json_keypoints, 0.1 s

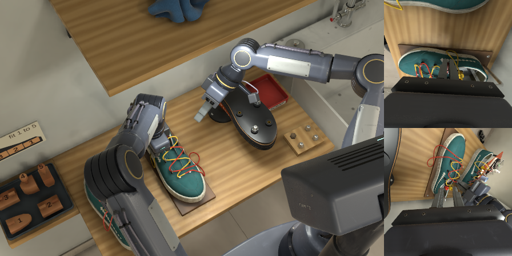R 520 -96 999, 0 58 -82, -49 72 50, 22. L 533 49 905, 1 0 -100, 100 0 1, 4. Base. Camera -103 317 2135, 45 -28 -85, -52 -86 1
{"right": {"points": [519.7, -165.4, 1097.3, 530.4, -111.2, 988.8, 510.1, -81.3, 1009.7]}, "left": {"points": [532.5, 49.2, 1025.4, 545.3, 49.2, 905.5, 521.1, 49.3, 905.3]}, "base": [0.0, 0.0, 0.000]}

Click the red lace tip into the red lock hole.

{"right": {"points": [521.3, -165.8, 1097.4, 527.8, -112.4, 988.1, 513.6, -80.5, 1010.8]}, "left": {"points": [532.6, 64.1, 1026.7, 543.2, 64.2, 906.7, 523.1, 64.2, 906.6]}, "base": [-0.2, 0.2, 0.000]}
